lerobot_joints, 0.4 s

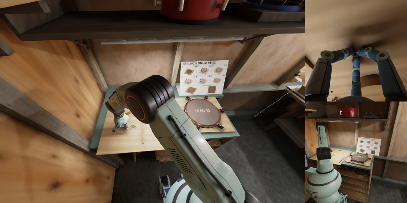R joints -41 46 86 -7 42 3, 407 378 22, -1 -1 -100, 72 69 -1, 13, tips 0 -16 145, 11 7 144, -12 8 145. Torso joints 281. Base. Head -5 50. Camera 49 203 708, 64 -6 -77, -9 -100 0
{"j1.pos": -41.1, "j2.pos": 46.4, "j3.pos": 86.4, "j4.pos": -7.2, "j5.pos": 42.3, "j6.pos": 2.6, "grip.pos": 9, "thumb_x.pos": 0.0, "thumb_y.pos": -16.1, "thumb_z.pos": 145.3, "index_x.pos": 11.1, "index_y.pos": 6.6, "index_z.pos": 144.5, "middle_x.pos": -12.3, "middle_y.pos": 7.5, "middle_z.pos": 144.6, "t1.pos": 281.2, "forward.pos": 0.0, "left.pos": 0.0, "turn_left.pos": 0.0, "pan.pos": -5.0, "tilt.pos": 50.0}

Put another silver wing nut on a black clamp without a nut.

{"j1.pos": -38.9, "j2.pos": 40.2, "j3.pos": 89.2, "j4.pos": -6.6, "j5.pos": 45.5, "j6.pos": -5.7, "grip.pos": 0, "thumb_x.pos": 0.0, "thumb_y.pos": -12.6, "thumb_z.pos": 144.4, "index_x.pos": 8.6, "index_y.pos": 5.5, "index_z.pos": 143.5, "middle_x.pos": -9.4, "middle_y.pos": 4.5, "middle_z.pos": 143.6, "t1.pos": 281.2, "forward.pos": 0.0, "left.pos": 0.0, "turn_left.pos": 0.0, "pan.pos": -4.9, "tilt.pos": 50.0}
